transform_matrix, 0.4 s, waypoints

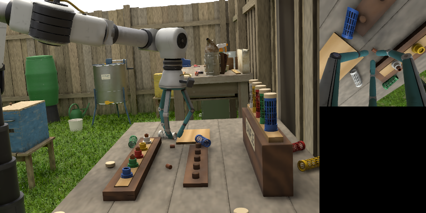R 627 34 843, -6 -1 -100, -94 -34 6, 23, tips 0 -19 200, 15 9 199, -15 9 199. Base. Camera 844 -1109 1119, -21 96 -16, 98 20 -7
matrix: 0.339 -0.939 -0.063 0.627 -0.941 -0.339 -0.009 0.034 -0.012 0.062 -0.998 0.843; gripper: 0.023; thumb: 0.000 -0.019 0.200; index: 0.015 0.009 0.199; middle: -0.015 0.009 0.199
base: 0.000 0.000 0.000

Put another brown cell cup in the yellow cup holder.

matrix: 0.578 -0.816 0.001 0.614 -0.816 -0.578 0.001 0.041 0.000 -0.002 -1.000 0.850; gripper: 0.022; thumb: 0.000 -0.017 0.199
